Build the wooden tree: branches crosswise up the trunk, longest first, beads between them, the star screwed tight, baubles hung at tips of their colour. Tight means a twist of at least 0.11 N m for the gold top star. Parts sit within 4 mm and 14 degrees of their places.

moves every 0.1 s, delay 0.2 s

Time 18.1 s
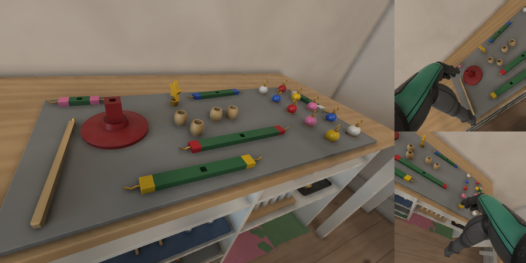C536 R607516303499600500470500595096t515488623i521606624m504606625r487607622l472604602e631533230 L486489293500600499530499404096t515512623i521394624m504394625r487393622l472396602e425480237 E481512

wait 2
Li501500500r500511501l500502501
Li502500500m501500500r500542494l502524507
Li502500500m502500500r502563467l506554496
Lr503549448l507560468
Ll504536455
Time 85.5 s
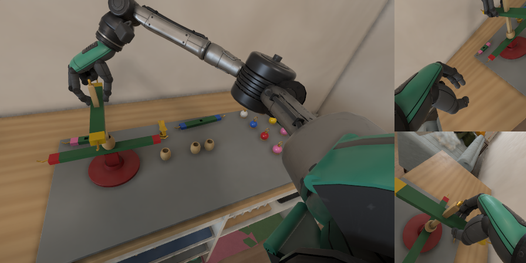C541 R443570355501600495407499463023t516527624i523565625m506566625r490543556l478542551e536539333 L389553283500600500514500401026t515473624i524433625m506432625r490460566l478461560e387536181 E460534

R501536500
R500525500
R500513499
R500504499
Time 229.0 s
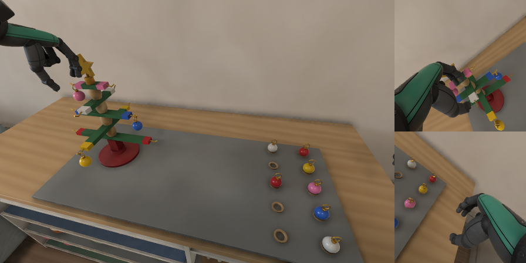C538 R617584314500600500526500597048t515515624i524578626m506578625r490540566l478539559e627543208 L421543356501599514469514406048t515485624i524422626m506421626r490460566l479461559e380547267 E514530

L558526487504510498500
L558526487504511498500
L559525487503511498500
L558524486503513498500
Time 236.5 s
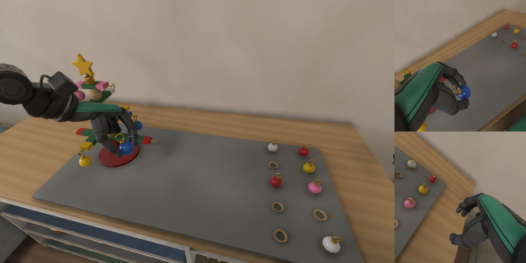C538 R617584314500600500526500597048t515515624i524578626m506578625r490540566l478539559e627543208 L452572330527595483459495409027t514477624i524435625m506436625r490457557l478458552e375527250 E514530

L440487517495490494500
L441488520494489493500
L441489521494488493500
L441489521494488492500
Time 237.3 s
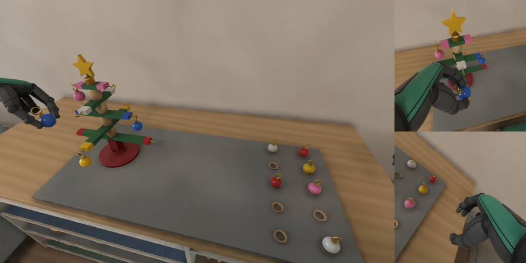C538 R617585314500600500526500597048t515515624i524578626m506578625r490540566l478539559e627543208 L401561344550584482488486402027t515477625i524435625m507436626r490457557l478458552e374526246 E514530

L474513537500492508500t503491498i498505499
L488524544503494515500
L497532549505495520500
L500535551506495522500
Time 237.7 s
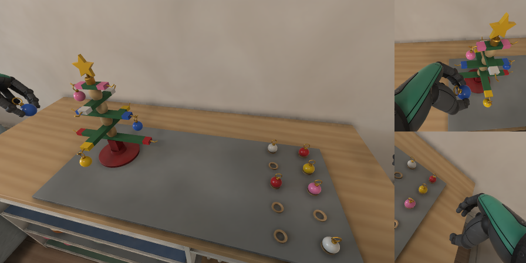C538 R617584315500600500526500597048t515515624i524578626m506578625r490540566l478539559e627543208 L383561357552584486501482402027t515477625i524435625m507436626r490457557l478458552e377534261 E514530

L501535550507495522500
L503532545507496520500t500491498i500507498
L506528538506497517500
L508520525504497512500
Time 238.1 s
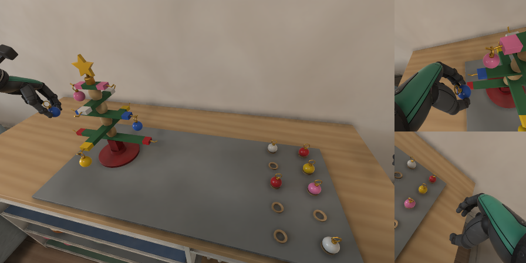C538 R617585314500600500526500596048t515515624i524578626m506578625r490540566l478539559e627543208 L380576378527596495512491401027t517477624i523434626m507436626r490457557l478458552e384543275 E514530

L508511513503498507500
L505504504
hold
hold
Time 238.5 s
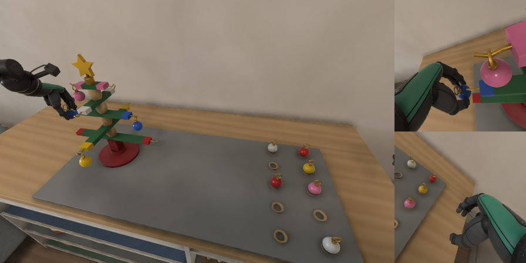C538 R617585314500600500526500597048t515515624i524578626m506578625r490540566l478539559e627543207 L382586389510599500517499401027t516477624i524435625m507436626r490457557l478458552e389547282 E514530

hold
L504500499
L507500498
L510501497
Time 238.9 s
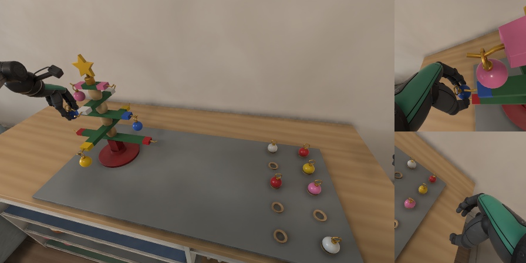C538 R617585314500600500526500597048t515515624i524578626m506578625r490540566l478539559e627543208 L383586390510600501517500401027t516477624i524435625m507436626r490457557l478458552e389547282 E514530

L512502496
L512505496
L510507497
L506507498e498499499
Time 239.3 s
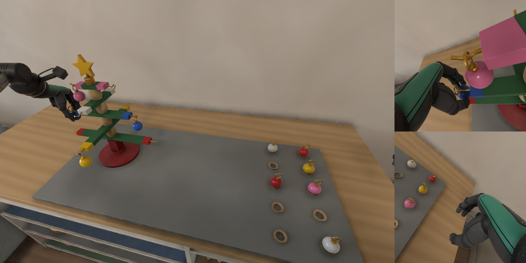C538 R617585314500600500526500597048t515515624i524578626m506578625r490540566l478539559e627543208 L387587388509600501517500401027t516477624i524435625m507436626r490457557l478458552e388547280 E514530

L503505500e499497499
hold
hold
hold
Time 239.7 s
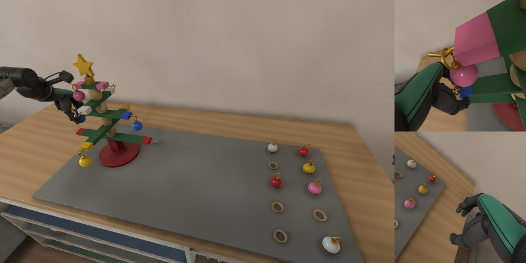C538 R617584314500600500526500597048t515515624i524578626m506578625r490540566l478539559e627543208 L390589388509600501517500401027t516477624i524435625m507436626r490457557l478458552e387547279 E514530

hold
L500500500500500501500t500495499i499503499m500501499
Lt501500500i500501500m500501500
Lt500501500i500499500m500499500
L499499499t500501500i500498500m500498500
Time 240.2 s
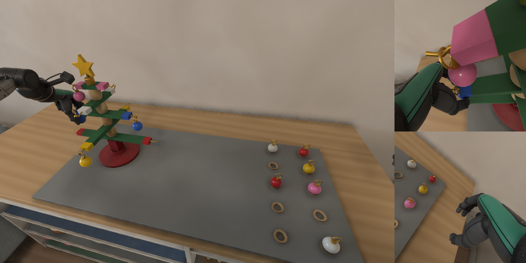C538 R617585314500600500526500597048t515515624i524578626m506578625r490540566l478539559e627543208 L390590388509600501517500401027t515477624i524435625m507436625r490457557l478458552e387547279 E514530

L496496499t500502500i500498500m500497500
L491493498t500503500i500497500m500497500
L485486498501500500500t500507500i500491500m500489500r500501502l500501502
L483477498503500500500t500507500i500490500m500489500r500502506l501503503
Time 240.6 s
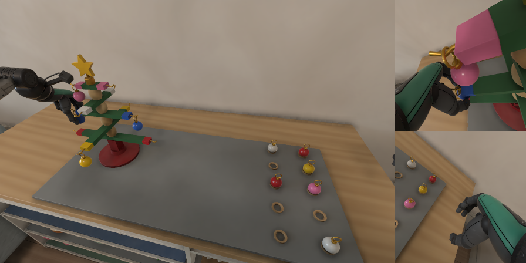C538 R617585314500600500526500597048t515515624i524578626m506578625r490540566l478539559e627543208 L388589388509600501517500401032t516480624i524432626m507433626r490457557l478458552e387547279 E514530

L490464502508502501500t500503500r500501504l500501503
L500454506513504502500l501502503
L510445510517505503500r500500502l501501503
L514441513520505503500i499500500l501501503
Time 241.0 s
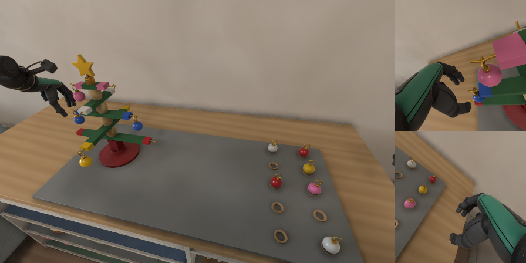C538 R617585314500600500526500597048t515515624i524578626m506578625r490540566l478539559e627543208 L384577388508599509515508401049t515486625i524422626m507422626r490459561l478460555e385544277 E514530

L516440514521505502500r500500502
L516440513521505502500r500500502
L516440513521505503500l500500501
L516440514521505503500
